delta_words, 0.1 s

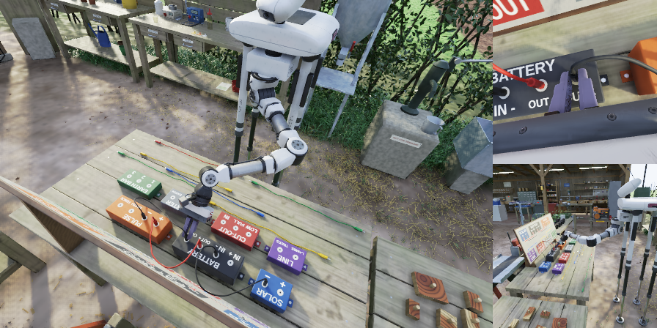R -141 761 385, -29 73 -62, -90 0 43, 11. Base. Camera 854, 7 71 71, 100 -9 0

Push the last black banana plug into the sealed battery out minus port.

R left 1 down 6 away 1 tipaway 1 tipright 1 close 11 B500500500
